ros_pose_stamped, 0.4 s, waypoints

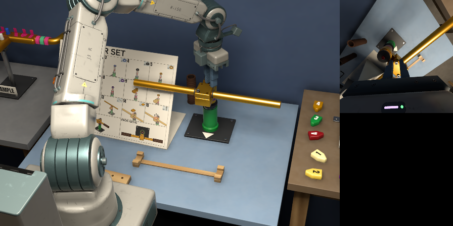R 614 -149 1006, 1 0 -100, -64 -77 -1, 17. Base. Camera -553 -461 1860, 73 28 -63, 31 -95 -6
pose: {position: {x: 0.6141, y: -0.1485, z: 1.0058}, orientation: {x: -0.941, y: 0.337, z: -0.004, w: 0.002}}
gripper: {position: 0.0166}
base: {forward: 0.0000, left: 0.0000, turn_left: 0.000}

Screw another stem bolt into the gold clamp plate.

pose: {position: {x: 0.6135, y: -0.1476, z: 1.0060}, orientation: {x: -0.993, y: 0.120, z: -0.004, w: 0.002}}
base: {forward: 0.0001, left: 0.0000, turn_left: 0.000}
